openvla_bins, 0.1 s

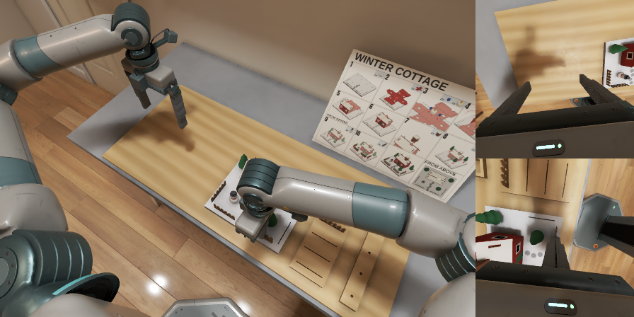R 59 190 713, 7 57 82, -56 71 -44, 1. L -208 -128 782, 3 54 84, 83 45 -32, 128. Base. Camera 759, -2 -54 -84

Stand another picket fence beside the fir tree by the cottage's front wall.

128 128 128 128 128 128 0 128 128 128 128 128 128 255 128 128 128
